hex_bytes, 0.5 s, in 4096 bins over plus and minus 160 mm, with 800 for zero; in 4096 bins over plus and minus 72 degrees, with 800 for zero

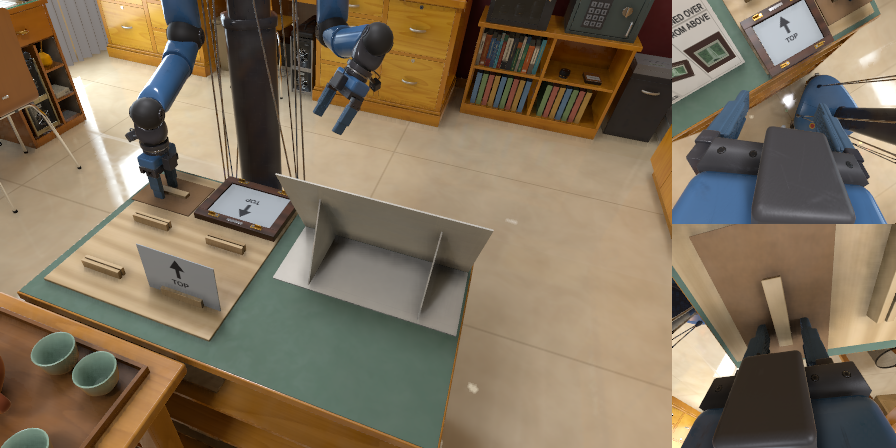R -429 748 968, -1 100 0, -35 0 -94, 46. L 8 550 1022, -49 83 -27, -49 0 87, 94. Base. Camera 772, 3 66 75, 100 -5 0

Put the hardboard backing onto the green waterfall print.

8008078008008067FEFFF800800800800800800000800800800
